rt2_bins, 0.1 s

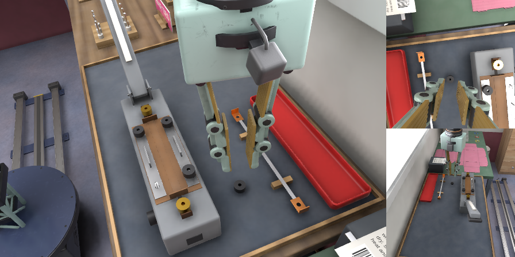R 684 -523 890, 0 0 -100, -97 26 0, 27. Camera 562 -781 1245, 16 67 -72, 94 -34 -11

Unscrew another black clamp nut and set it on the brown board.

0 125 128 132 127 127 98 216
